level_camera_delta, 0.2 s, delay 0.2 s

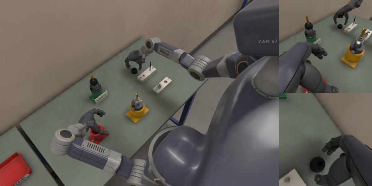R -45 918 841, 1 100 0, -94 1 33, 58, tips 15 10 124, 24 83 126, 7 83 125, -10 40 66, -21 39 60. L -170 779 382, 55 82 17, 28 1 -96, 81, tips 15 1 124, 23 -95 126, 6 -94 126, -10 -41 66, -22 -39 59. Base. Camera 962, -1 82 57, 100 1 0

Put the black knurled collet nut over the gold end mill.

R500502499500500501498t500503500i500499500m500498500r500500500l500500500 L500500500500500500499t500500500i500499500m500500500r500500500l500500500 B500500500
